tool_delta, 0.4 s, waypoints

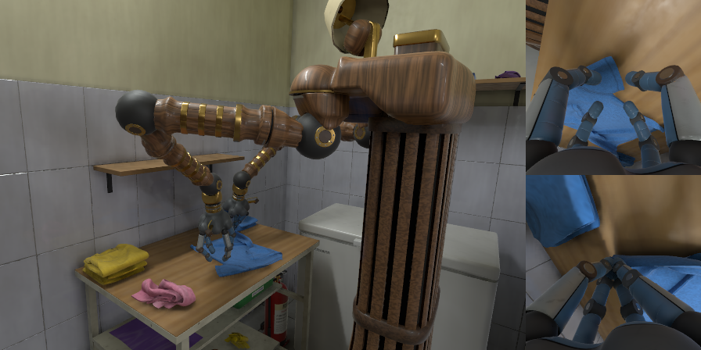R -141 531 1493, -18 92 35, -28 29 -92, 2, tips 0 -11 182, 9 0 183, -1 10 184, -9 -1 183. L -159 508 1118, 8 99 12, -72 14 -67, 60, tips 0 40 179, 40 0 179, 0 -40 179, -39 0 179. Base. Camera 592, 0 17 98, 100 -3 0

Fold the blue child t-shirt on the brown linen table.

R482507492505501490498t500516492i479500490m501479490r521501490 L500500500500500500501t500500500i500500500m500500500r500500500 B500500500
